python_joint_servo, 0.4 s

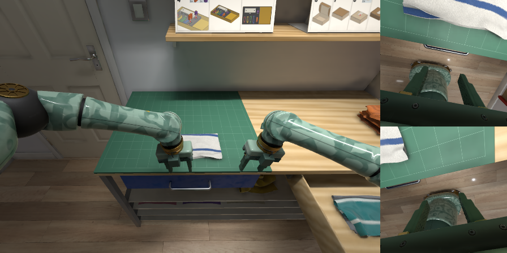R joints 65 46 -70 99 104 -100 80, 476 -219 867, -1 14 -99, -1 -99 -14, 59. L joints 98 16 -117 90 112 -66 90, 473 36 864, 0 -13 -99, 0 -99 13, 60. Torso joints 329. Base. Head 0 43. Camera 152 0 1371, 73 0 -68, 0 -100 0
right.servo_j([1.131, 0.810, -1.229, 1.734, 1.815, -1.740, 1.394])
right.gripper.move(0.059)
left.servo_j([1.713, 0.278, -2.043, 1.568, 1.951, -1.143, 1.569])
left.gripper.move(0.060)
torso.move(0.329)
base.move(0.000, 0.000, 0.000)
head.move(0.001, 0.750)

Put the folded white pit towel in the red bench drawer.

right.servo_j([1.185, 0.576, -1.245, 1.437, 1.778, -1.751, 1.335])
left.servo_j([1.642, 0.295, -1.998, 1.331, 2.036, -1.206, 1.331])
head.move(0.002, 0.751)
